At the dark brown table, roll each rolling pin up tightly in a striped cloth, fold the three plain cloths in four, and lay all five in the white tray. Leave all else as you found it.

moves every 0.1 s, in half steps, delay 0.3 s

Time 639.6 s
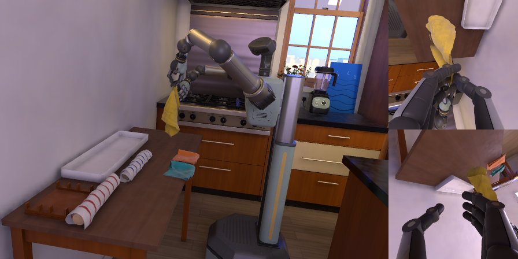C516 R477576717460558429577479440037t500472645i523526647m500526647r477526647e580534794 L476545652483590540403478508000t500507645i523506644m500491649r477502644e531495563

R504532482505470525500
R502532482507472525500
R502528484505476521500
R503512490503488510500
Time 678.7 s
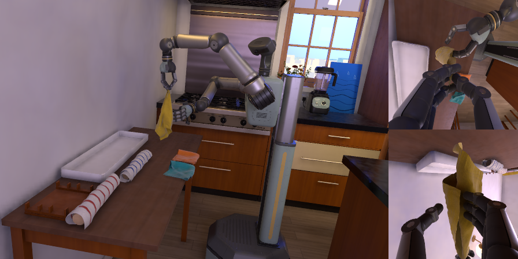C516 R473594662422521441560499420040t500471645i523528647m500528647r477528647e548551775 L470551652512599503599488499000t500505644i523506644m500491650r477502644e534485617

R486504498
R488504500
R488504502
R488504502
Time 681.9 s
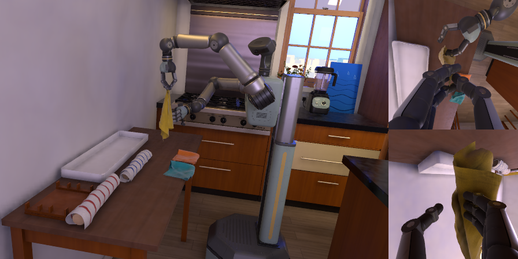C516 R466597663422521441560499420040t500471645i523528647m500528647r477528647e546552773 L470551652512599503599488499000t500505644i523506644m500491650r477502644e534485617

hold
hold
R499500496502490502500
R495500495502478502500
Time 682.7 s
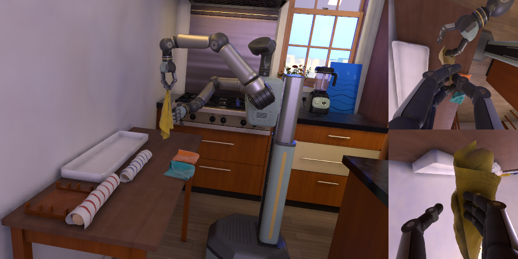C516 R465598662430521432570500428040t500471645i523528647m500528647r477528647e547550774 L470551652512599503599488499000t500505644i523506644m500491650r477502644e534485617

R495502495500472500500
R493500495500472500500
R493500495500472500500
R493500493500472500500
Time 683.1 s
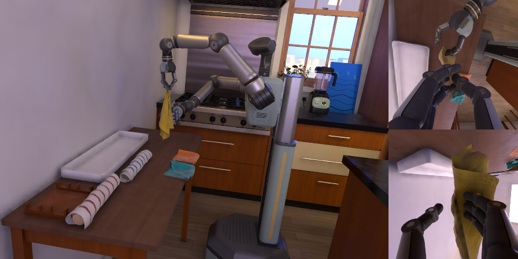C516 R464598661445521419583500444040t500471645i523528647m500528647r477528647e546548773 L470551652512599503599488499000t500505644i523506644m500491650r477502644e534485617

R495500493500472500500
R497500494500474500500
R499500496500486500500
hold
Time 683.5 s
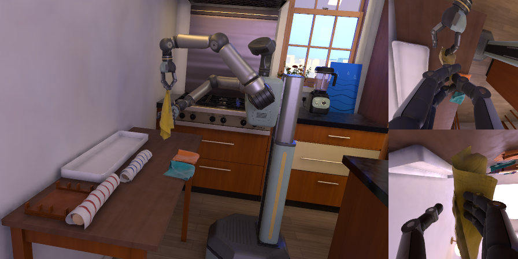C516 R462599660464521409593500463040t500471645i523528647m500528647r477528647e543549769 L469551652512599503599488499000t500505644i523506644m500491650r477502644e534485617

hold
hold
hold
Rt500501500i500499500m500498500
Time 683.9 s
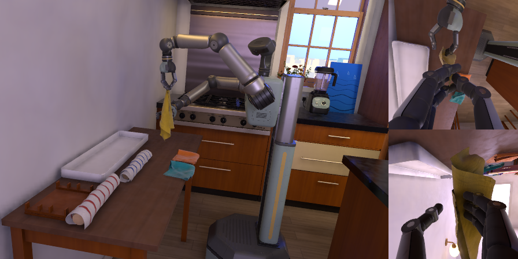C516 R462599660469521407595500469040t500471645i523528647m500528647r477528647e542549768 L470551652512599503599488499000t500505644i523506644m500491650r477502644e534485617

R504498499t500505500i500496500m500495500r500496500
R506498497t500506500i500495500m500494500r500495500
R509498495t500506500i500495500m500494500r500495500
R509498495t500506500i500495500m500494500r500495500
R506498497t500506500i500495500m500494500r500495500
R506498497t500506500i500495500m500494500r500495500
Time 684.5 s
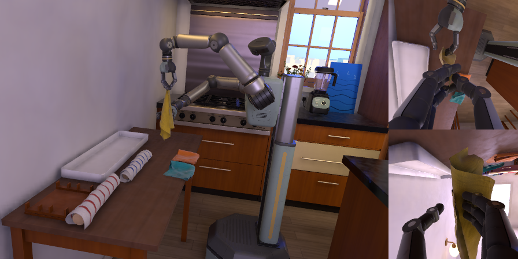C516 R463599659469521407595500468031t500475645i523524647m500523647r477524647e542549768 L469551652512599503599488499000t500505644i523506644m500491650r477502644e534485617

R509498495t500506500i500495500m500493500r500495500
Rt500506500i500495500m500493499r500495500
R506498497t500506500i500495500m500493499r500495500
R506498497t500506500i500495500m500494500r500495500
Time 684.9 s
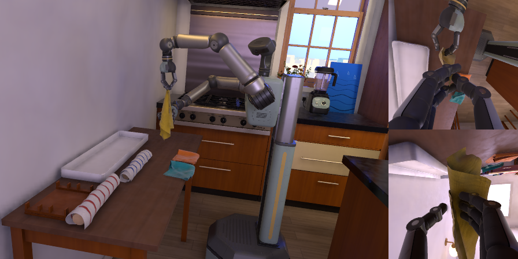C516 R464599659469521407595500468018t500481645i523519647m500517647r477519647e542549768 L469551652512599503599488499000t500505644i523506644m500491650r477502644e534485617

R506500497t500506500i500495500m500495500r500495500e495494495
R506498497t500506500i500495500m500495500r500495500e495492495
R507496495t500506500i500494500m500494500r500495500e498502498
R506500497t500506500i500494500m500494500r500495500
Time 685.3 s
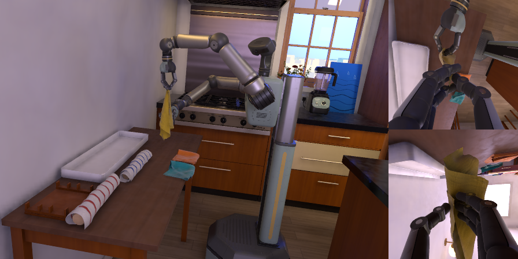C516 R465599659469521407595500468004t500487645i523513647m500509647r477513647e542548768 L470551652512599503599488499000t500505644i523506644m500491650r477502644e534485617

Rt500507499i500494500m500493499r500495500
Rt500503499i500494500m500496499r500495500
Rt500503498i500494500m500496498r500495500
Rr500495500
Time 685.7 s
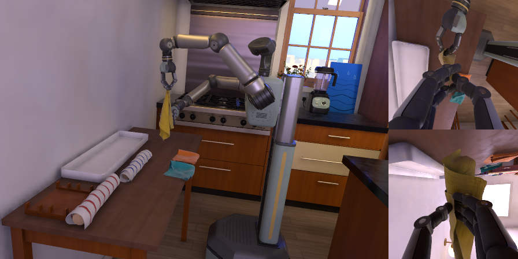C516 R466599658469521407595500468000t500490647i523507647m500507649r477508647e542548769 L470551652512599503599488499000t500505644i523506644m500491650r477502644e534485617

Rt500508497i500499499m500493497r500499499
Rt500512495i500498498m500491497r500498498
Rt500516493i500497497m500489495r500497497
hold
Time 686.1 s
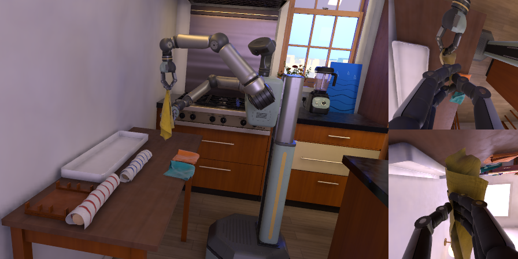C516 R466599658469521407595500468000t500490646i523501647m500507648r477502647e542548769 L469551652512599503599488499000t500505644i523506644m500491650r477502644e534485617

Rm500488495r500498499
hold
hold
hold
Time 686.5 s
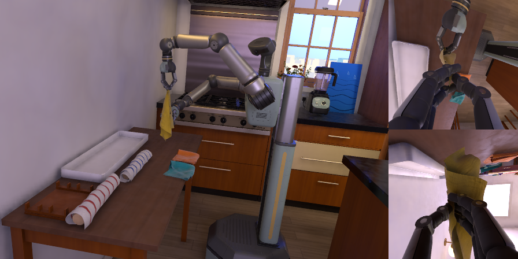C516 R466599658469521407595500468000t500492646i523498644m500509648r477500644e542548769 L470551652512599503599488499000t500505644i523506644m500491650r477502644e534485617

hold
hold
R501494504506498501500 L501498494504500503500
R502488512510498499500 L499496490506500503500
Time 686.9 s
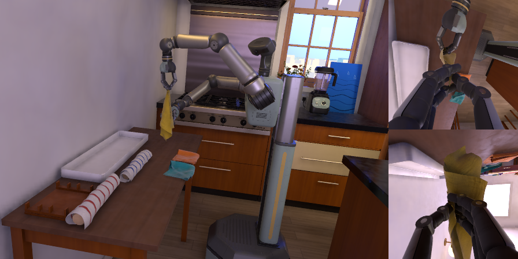C516 R466599658469521407595500468000t500493646i523498644m500509648r477500644e542548769 L470551652512599503599488499000t500505644i523506644m500491650r477502644e534485617

R500486516512500498500 L498494488506500503500e495496475
R500486518512500498500 L497494490506502503500e499494476
R499484520514500498500 L498494488508502503500e496498473
R499482522516500498500 L496494487510500503500
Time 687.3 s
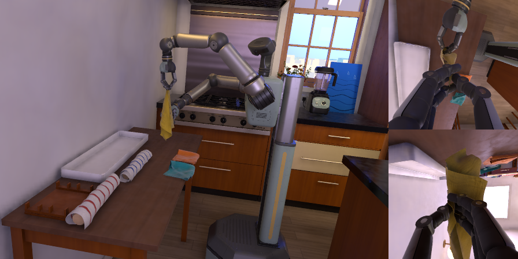C516 R466598660470525408595501469000t500493646i523498644m500509648r477500644e543543770 L469551651511599506599489499000t500505644i523506644m500491650r477502644e533484612

R499478522516498498500 L494496487510500503500
R499478522518498498500 L494498485508502503500
R499478524521500497500 L496498487509502505500
R499476526521500497500 L496498487509500505500
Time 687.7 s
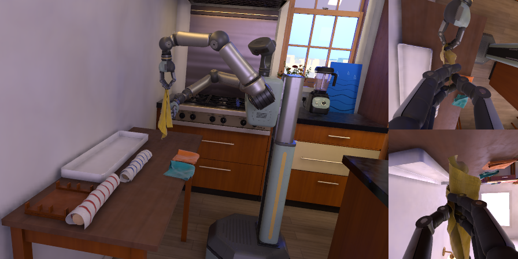C516 R465595665470536411595503469000t500493646i523498644m500509648r477500644e545535771 L467550649509599511600491498000t500505644i523506644m500491650r477502644e533483604

R499474524521498497500 L494500485510500503500
R499472526521498497500e505464493 L492502487512502504500
R499472526523498497500e505468493 L491504489511502506500
R499472526525498497500e502458484 L491506489511500506500
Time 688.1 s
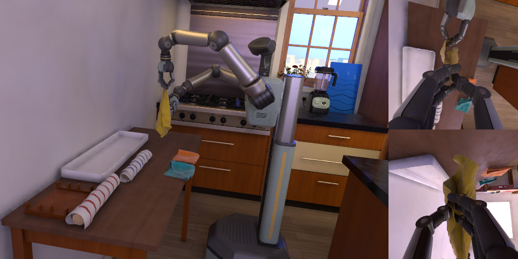C516 R465590671472549417595505471000t500493646i523498644m500509648r477499644e547525770 L465550646506598518600494497000t500505644i523506644m500491650r477502644e531484596

R499470524525500497500e499452476 L491506489511500506500
R499470524523500497500e501452474 L491508489511502506500e485524464
R497472524523498497500e500456472 L493510491511502506500
R497472524525498497500e496462469 L491514493511500506500
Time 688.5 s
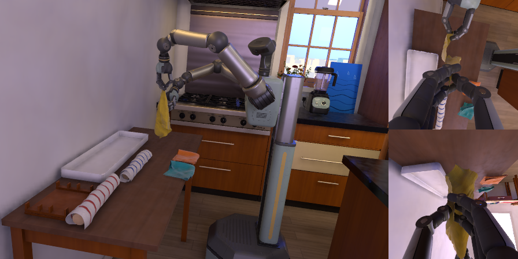C516 R464585677474563427596508473000t500493646i523498644m500509649r477499644e549516768 L463551644503596526600498495000t500505644i523506644m500491650r477502644e530487585

R497474522523500497500e494470471 L491514493511500506500
R499472520523500497500e494468467 L493516493512502504500
R500474518523498497500 L493516495512502504500
R500474518523498497500 L492518497511500506500
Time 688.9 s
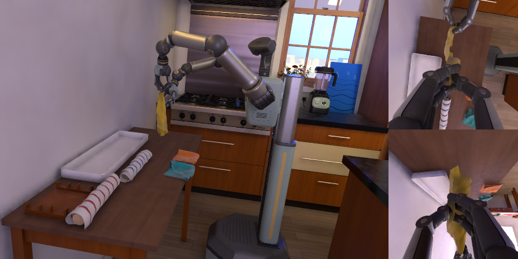C516 R463579683476575439596510475000t500493646i523498644m500509649r477499644e549507763 L460554643500594534600502494000t500505644i523506644m500491649r477502644e527492576

R498476516523498497500e491472458 L492518497511500506500
R498476514521500497500e489480462 L494518499510502503500
R498478512519500496500 L494518499510502503500
R498478514518498498500 L494518501509500505500
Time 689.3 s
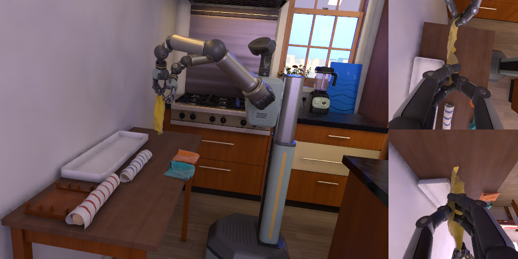C516 R462574688479585452597512478000t500493646i523498644m500509649r477499644e549499755 L458558642497591542600506494000t500505644i523506644m500491650r477502644e526497568

R498482512518498498500 L496518501509500505500
R501480508516500498500e489486458 L498516502508500503500
R501482506514500498500e489492464 L496516501508500503500
R499484508514500498500e489492464 L495514505508502503500
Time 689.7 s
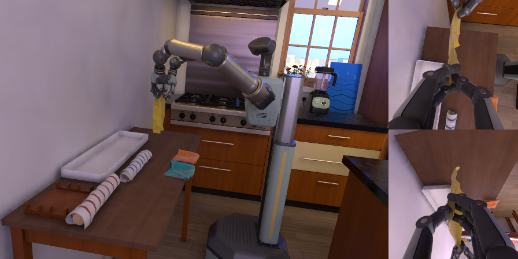C516 R462570691481591464597513480000t500493646i523498644m500509649r477499644e548494747 L456562642495587548599509494000t500505644i523506644m500491650r477502644e525502563

R499486508512500498500 L497514506506502503500
R501488504510500499500 L499512504504500503500
hold
R504496503502500500500 L502500500
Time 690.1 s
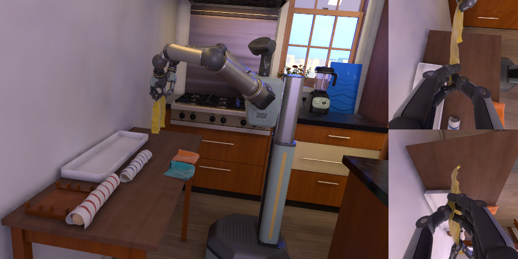C516 R461567693482595475597513482000t500493646i523498644m500509649r477499644e547491740 L454566643494585553599511493000t500505644i523506644m500491650r477502644e524506560

hold
hold
hold
hold
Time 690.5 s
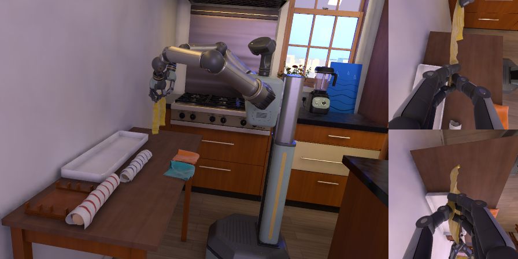C516 R461565693483596478597513482000t500493646i523498644m500509649r477499644e547490739 L454567643493584554599512494000t500505644i523506644m500491649r477502644e524507559

R504500503
L504498503
hold
hold
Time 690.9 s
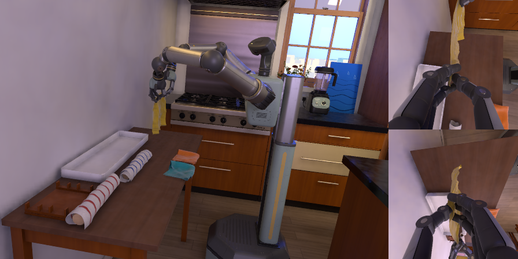C516 R461566693483596478597513482000t500493646i523498644m500509649r477499644e547490739 L454568643493584554599512494000t500505644i523506644m500491650r477502644e524507559

hold
hold
hold
hold
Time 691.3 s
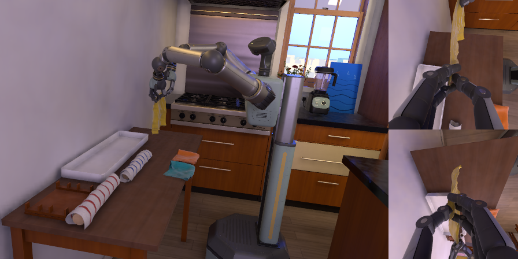C516 R461566693483596478597513482000t500493646i523498644m500509649r477499644e547490739 L454568643493584554599512494000t500505644i523506644m500491650r477502644e524507559

hold
hold
hold
hold
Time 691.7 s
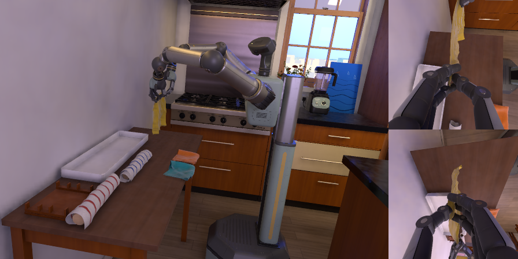C516 R461566693483596478597513482000t500493646i523498644m500509649r477499644e547490739 L454568643493584554599512494000t500505644i523506644m500491650r477502644e524507559

R491508505 L490506501
R481518508e473530490 L480516501
R479524507e471532490 L477524503
R483522506e479522489 L482522502
R489518505e483516490 L488518500
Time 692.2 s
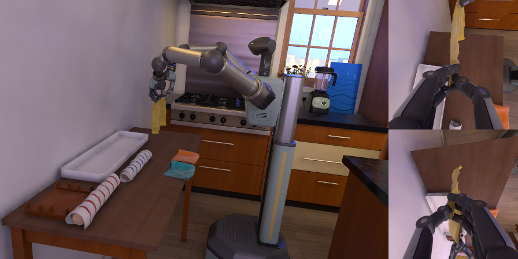C516 R460567694483596478597513482000t500493646i523498644m500509649r477500644e545493738 L452569643493584554599512494000t500505644i523506644m500491649r477502644e523508561

R496514503e485514492 L494514499
R499512504e489512494 L498512500
R500512502e490512497 L500512500
R504512503e492510499 L502512500
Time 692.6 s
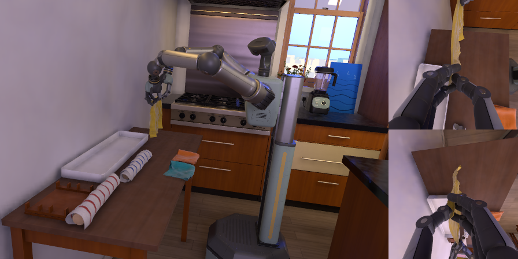C516 R455572695483596478598513482000t500493646i523498644m500509649r477500644e542496737 L448574643493584554599512494000t500505644i523506644m500491650r477502644e521510563

R508510501e496508503 L508508499
R516508500 L516506498
R522506499 L521504497
R524504499 L525504497
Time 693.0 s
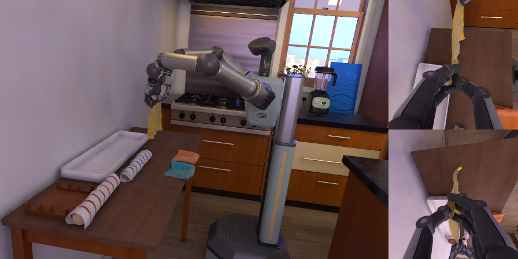C516 R455575695483596478598513482000t500493646i523498644m500509649r477500645e542498738 L448577643493584554599512494000t500505644i523506644m500491650r477502644e520512562

R527506498 L527506498
R529508498 L527508496
R529510498 L529510496
R531512498 L531510496
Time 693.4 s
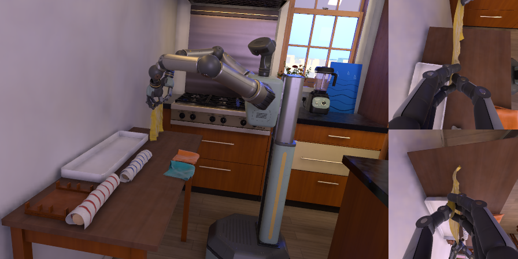C516 R459577694483596478597514482000t500493646i523498644m500509649r477500645e543497742 L452578643493584554599513494000t500505644i523506644m500491650r477502644e522513558

R533512498 L531512496
R535516497 L533516496e509506481
R535518497 L535518497e509506481
R539520497 L537520495e509510479
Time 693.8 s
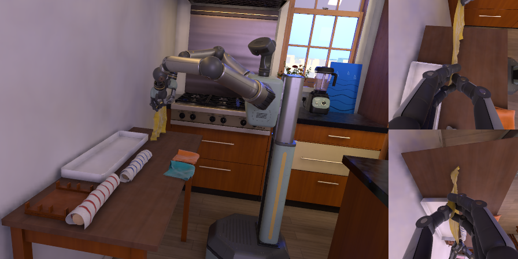C516 R465579694483596478597514482000t500493646i523498644m500509649r477500645e546497747 L458581642493584554599513494000t500505644i523506644m500491650r477502644e524515553

R541522495 L539522495e509514479
R541524495 L541524495e511514477
R541526495 L543526496
R543528496 L543526496
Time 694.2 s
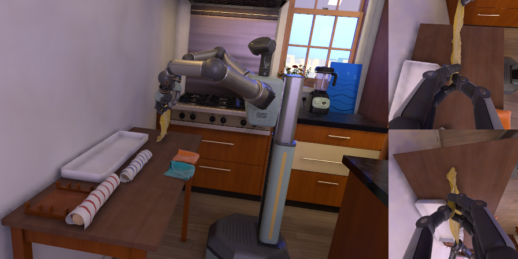C516 R473584693482596478597514482000t500493646i523498644m500509649r477501645e548498752 L465586641493584554599512494000t500505644i523506644m500491650r477502644e527517548

R545530496 L543528494
R545530496 L545530494
R543530496 L543530494
R543530496 L541530495
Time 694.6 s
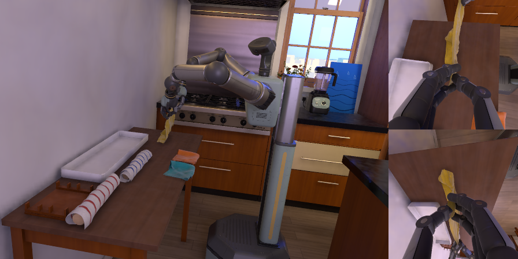C516 R481590691482596478597514482000t500493646i523498644m500509649r477501645e549500757 L474592640493584554599512494000t500505644i523506644m500491650r477502644e529520542

R543530496 L541530495
R541530495e499506504 L541530495e510512485
R541530495 L541530495e510510485
R539528495 L539526495e508512489
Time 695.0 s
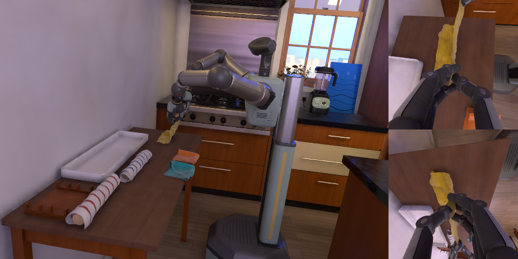C516 R490597690482596478597514482000t500493646i523498644m500509649r477501645e550503761 L483599638493584554599512494000t500505644i523506644m500491650r477502644e532524538

R537526497 L537524495e508514487
R535522497 L535524495e508514489
R535520497 L533522496e508512489
R533518496 L531518496e507510491
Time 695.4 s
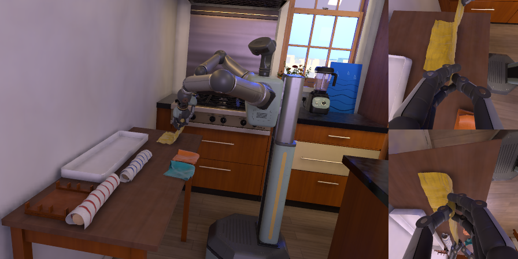C516 R499604689482596478597514482000t500493646i523498644m500509649r477501645e550504762 L491605637493584554599512494000t500505644i523506644m500491650r477502644e535527534

R531516496 L531516496
R529514498 L529514496
R526512499 L527510498
R518506500500500498500 L516506498
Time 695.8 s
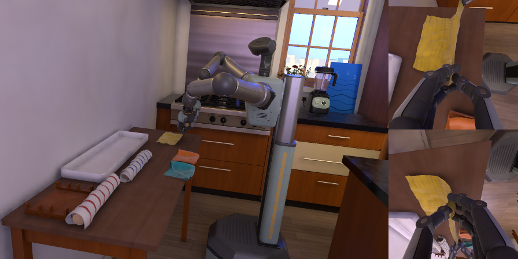C516 R505608688482596478597514482000t500493646i523498644m500509649r477501645e550506763 L498610636493584554599512494000t500505644i523506644m500491650r477502644e537529532

hold
R502498500
L502498500
hold
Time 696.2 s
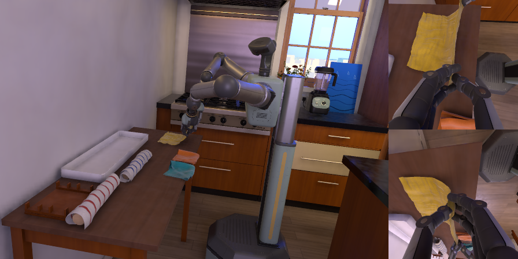C516 R510611687483596478598513482000t500493646i523498644m500509649r477501645e550507763 L502612635493584554599512494000t500505644i523506644m500491650r477502644e538531530

R500498502 L500498502
R489498505502500498500 L489498505498502500500
R479500507504500497500 L477498509496504499500
R475500509503500494500 L470498510494504497500
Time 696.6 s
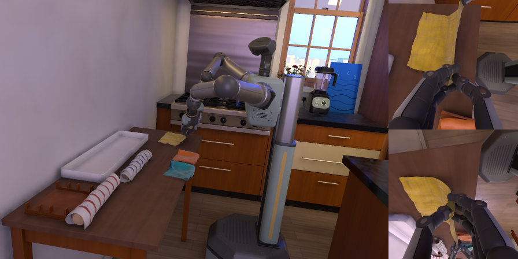C516 R509611687483596478598513482000t500493646i523498644m500509649r477501645e550507763 L502612635493584554599512494000t500505644i523506644m500491650r477502644e538531531

R475498509503500494500 L470498510492502497500
R475498509504500497500 L472496512494502499500
R477498509504500497500 L474496511494504499500
R477502509503500494500 L475502509494504497500e473484537
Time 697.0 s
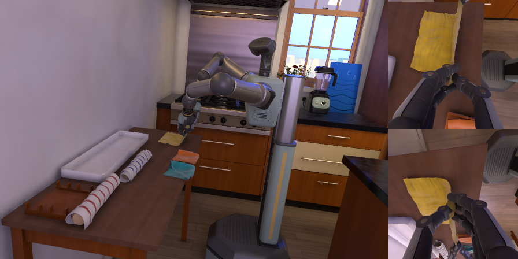C516 R504611689487597481598510483000t500493646i523498644m500509649r477501645e548507761 L496613637496586551599510491000t500505644i523506644m500491650r477502644e532528536

R475506509503500492500 L472506510494504497500
R475512509505500493500 L470510512492504497500
R475516509505502495500 L472516510493504495500
R477516509503502494500 L475516509495504495500
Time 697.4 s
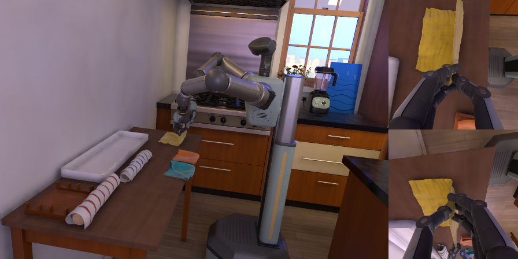C516 R498611691491598483598506483000t500493646i523498644m500509649r477500645e545507757 L490613639499588547599508487000t500505644i523506644m500491650r477502644e527525543

R479516507503500494500 L477516509494504497500
R479516507503500494500 L477516509494504497500
R479516507503500494500 L477516509494502497500
R479518507503500494500 L477516509495502495500
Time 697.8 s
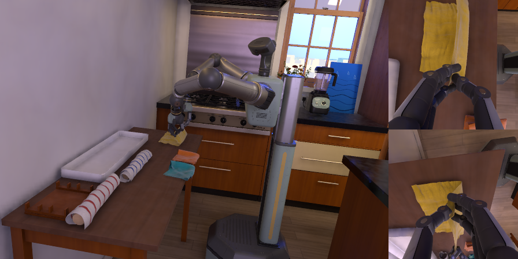C516 R493615692496599486598501483000t500493646i523498644m500509649r477500644e541510753 L483617641504590542599504484000t500505644i523506644m500491650r477502644e521525551

R481516506503500494500e478528483 L479518509495504495500
R483516506503500494500 L481516508494504497500
R483516506503500494500 L481516508494502497500
R485514506503502496500 L483514508496502497500e481520534
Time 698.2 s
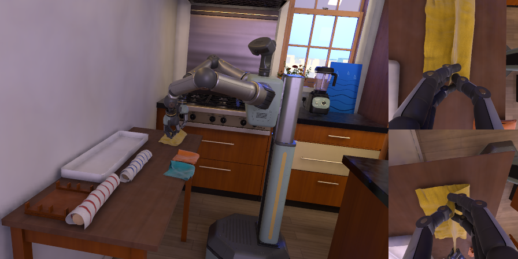C516 R488619694501599488598497482000t500493646i523498644m500509649r477500644e537514749 L478621643508592539598499481000t500505644i523506644m500491650r477502644e516526559

R487514504503502496500 L483514506496502497500e484522526
R487514504503500496500 L485512506
R487514504 L487512504496502497500
R487512504502500498500 L487514504
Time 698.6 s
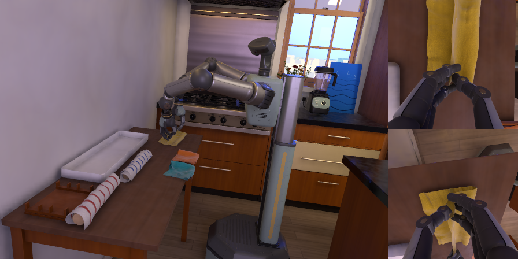C516 R484623695505599490598493481000t500493646i523498644m500509649r477500644e534517745 L473625645511593535598496479000t500505644i523506644m500491650r477502644e513529565

R489510505e486522484 L489512505498502500500
R496506501502500498500 L496506503
hold
R502498500
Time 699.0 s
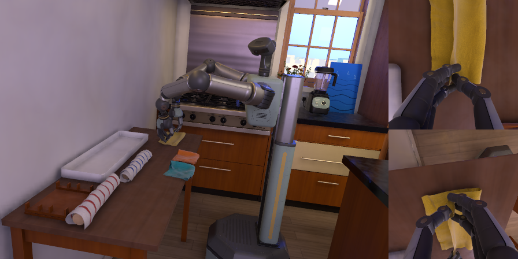C516 R481626696507599492598491482000t500493646i523498644m500509649r477500644e531520742 L470628645513593533597495478000t500505644i523506644m500491650r477502644e511531570

hold
hold
hold
R500498502
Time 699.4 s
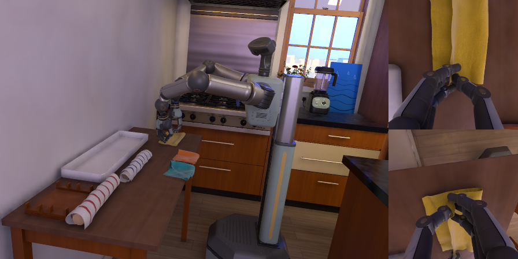C516 R481627696508599492598491482000t500493646i523498644m500509649r477500644e531521741 L470628646512593533597495478000t500505644i523506644m500491650r477502644e511531570

R496498501
R496498501
R496500501
R496500501
R496498501
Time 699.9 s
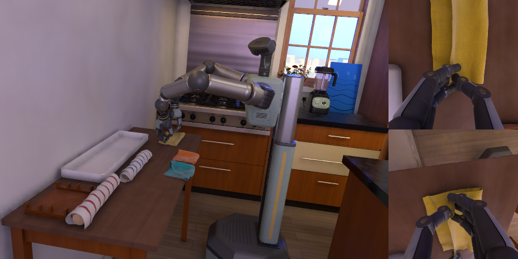C516 R480627696508599492598491481000t500493646i523498644m500509649r477500644e531521741 L470628646512593533597495478000t500505644i523506644m500491650r477502644e511531570

R498498502
hold
hold
hold
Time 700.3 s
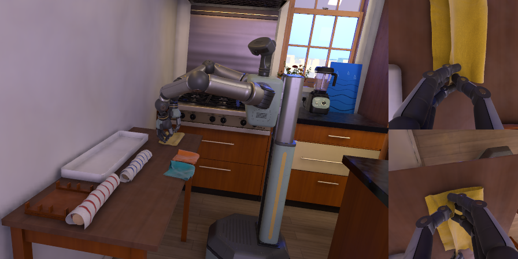C516 R478627696508599492598491481000t500493646i523498644m500509649r477500644e530521740 L470628646512593533597495478000t500505644i523506644m500491650r477502644e511531570

Rt500509495i500502501m500490496r500503501 Lt500495497i500497501m500511495r500497501
R502498500t500495498i500515503m500504498r500515502 Lt500508500i500483503m500497498r500485503
Rt500479500i500525503m500518499r500525503 Lt500523501i500474503m500486498r500472503
Rt500475499i500529501m500517498r500528501 Lt500527501i500472501m500481498r500476501
Rt500477500i500521500m500518499r500519500 L502498500t500524501m500483499r500482500
Ri500514500m500512500r500512500 Lt500514500i500484500m500486499r500487500
